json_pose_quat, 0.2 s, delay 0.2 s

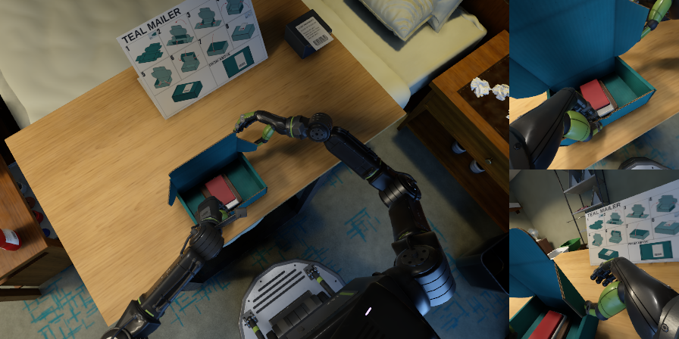R 581 -140 121, 10 84 -53, 99 -2 15, 43, tips 12 20 124, 21 77 126, 4 77 125, -12 78 121, -27 81 109. L 438 24 60, -17 -33 -93, -98 9 15, 0, tips 16 -37 124, 19 -49 125, 4 -49 124, -12 -48 121, -27 -49 109. Base. Camera 225 81 1125, 25 -18 -95, -58 -81 1
{"right": {"position": [0.581, -0.140, 0.121], "rotation": [0.289, -0.599, -0.637, -0.390], "gripper": 0.043, "thumb": [0.012, 0.020, 0.124], "index": [0.021, 0.077, 0.126], "middle": [0.004, 0.077, 0.125], "ring": [-0.012, 0.078, 0.121], "little": [-0.027, 0.081, 0.109]}, "left": {"position": [0.438, 0.024, 0.060], "rotation": [0.177, 0.673, -0.716, 0.062], "gripper": 0.000, "thumb": [0.016, -0.037, 0.124], "index": [0.019, -0.049, 0.125], "middle": [0.004, -0.049, 0.124], "ring": [-0.012, -0.048, 0.121], "little": [-0.027, -0.049, 0.109]}, "base": [0.000, 0.000, 0.000]}

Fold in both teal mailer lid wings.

{"right": {"position": [0.582, -0.110, 0.138], "rotation": [0.314, -0.638, -0.598, -0.371], "gripper": 0.047, "thumb": [0.018, 0.014, 0.125], "index": [0.021, 0.076, 0.126], "middle": [0.005, 0.077, 0.125], "ring": [-0.012, 0.077, 0.121], "little": [-0.027, 0.080, 0.109]}, "left": {"position": [0.436, 0.025, 0.049], "rotation": [0.178, 0.675, -0.713, 0.056], "thumb": [0.019, -0.068, 0.110], "index": [0.019, -0.034, 0.118], "middle": [0.005, -0.042, 0.121], "ring": [-0.012, -0.046, 0.120]}}
